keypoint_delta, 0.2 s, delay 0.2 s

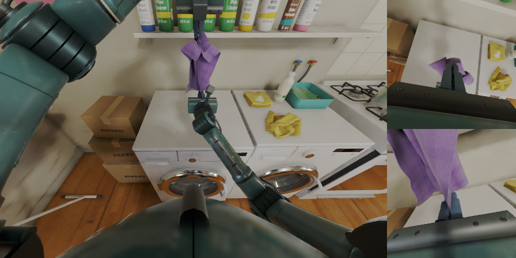R 34 297 518, -1 6 100, 100 1 1, 2. L 14 68 486, 0 79 61, 100 0 0, 3. Base. Head 0 45. Camera 1359, 0 71 71, 100 0 0

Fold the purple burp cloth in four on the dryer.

R500500500505500500496500500 L500500500495500500504500500 B500500500
